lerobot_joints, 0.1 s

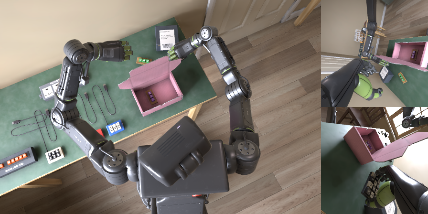R joints 61 13 -45 47 87 -83 -107, 594 -61 71, 28 21 -93, -50 86 4, 72, tips 14 7 124, 21 95 126, 4 93 125, -12 88 122, -27 89 109. L joints 64 44 -23 102 94 -95 -59, 491 206 342, 49 -8 -87, 15 99 -1, 50, tips 15 -14 125, 21 -79 126, 4 -79 125, -12 -80 122, -27 -82 109. Torso joints 447. Base. Camera -19 60 1349, 26 0 -96, -8 -100 -2
{"right_j1.pos": 61.3, "right_j2.pos": 13.3, "right_j3.pos": -45.4, "right_j4.pos": 47.4, "right_j5.pos": 87.3, "right_j6.pos": -83.1, "right_j7.pos": -106.8, "right_grip.pos": 75, "right_thumb_x.pos": 14.3, "right_thumb_y.pos": 6.9, "right_thumb_z.pos": 124.4, "right_index_x.pos": 20.9, "right_index_y.pos": 95.0, "right_index_z.pos": 125.9, "right_middle_x.pos": 3.9, "right_middle_y.pos": 92.6, "right_middle_z.pos": 125.5, "right_ring_x.pos": -12.5, "right_ring_y.pos": 87.7, "right_ring_z.pos": 121.6, "right_little_x.pos": -26.9, "right_little_y.pos": 89.1, "right_little_z.pos": 109.2, "left_j1.pos": 64.5, "left_j2.pos": 43.9, "left_j3.pos": -23.4, "left_j4.pos": 102.2, "left_j5.pos": 93.6, "left_j6.pos": -95.2, "left_j7.pos": -59.3, "left_grip.pos": 52, "left_thumb_x.pos": 15.2, "left_thumb_y.pos": -14.2, "left_thumb_z.pos": 124.5, "left_index_x.pos": 20.7, "left_index_y.pos": -79.3, "left_index_z.pos": 125.5, "left_middle_x.pos": 4.1, "left_middle_y.pos": -79.3, "left_middle_z.pos": 125.1, "left_ring_x.pos": -12.3, "left_ring_y.pos": -80.0, "left_ring_z.pos": 121.8, "left_little_x.pos": -27.5, "left_little_y.pos": -81.8, "left_little_z.pos": 109.1, "t1.pos": 446.6, "forward.pos": 0.0, "left.pos": 0.0, "turn_left.pos": 0.0}

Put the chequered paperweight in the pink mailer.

{"right_j1.pos": 60.3, "right_j2.pos": 19.6, "right_j3.pos": -45.3, "right_j4.pos": 57.6, "right_j5.pos": 88.1, "right_j6.pos": -80.3, "right_j7.pos": -96.0, "right_grip.pos": 60, "right_thumb_x.pos": 14.3, "right_thumb_y.pos": 24.7, "right_thumb_z.pos": 123.5, "right_index_x.pos": 20.7, "right_index_y.pos": 86.5, "right_index_z.pos": 126.9, "right_middle_x.pos": 4.0, "right_middle_y.pos": 85.2, "right_middle_z.pos": 125.2, "right_ring_x.pos": -12.4, "right_ring_y.pos": 87.9, "right_ring_z.pos": 121.7, "right_little_x.pos": -27.3, "right_little_y.pos": 90.9, "right_little_z.pos": 109.2, "left_j1.pos": 64.6, "left_j2.pos": 43.9, "left_j3.pos": -23.3, "left_j4.pos": 102.3, "left_j5.pos": 93.7, "left_j6.pos": -95.3, "left_j7.pos": -59.1, "left_grip.pos": 52, "left_thumb_x.pos": 15.3, "left_thumb_y.pos": -13.9, "left_thumb_z.pos": 124.5, "left_index_x.pos": 20.7, "left_index_y.pos": -79.8, "left_index_z.pos": 125.5, "left_middle_x.pos": 4.1, "left_middle_y.pos": -79.2, "left_middle_z.pos": 125.1, "left_ring_x.pos": -12.3, "left_ring_y.pos": -80.2, "left_ring_z.pos": 121.7, "left_little_x.pos": -27.5, "left_little_y.pos": -81.9, "left_little_z.pos": 109.1, "t1.pos": 445.9, "forward.pos": 0.0, "left.pos": 0.0, "turn_left.pos": 0.0}
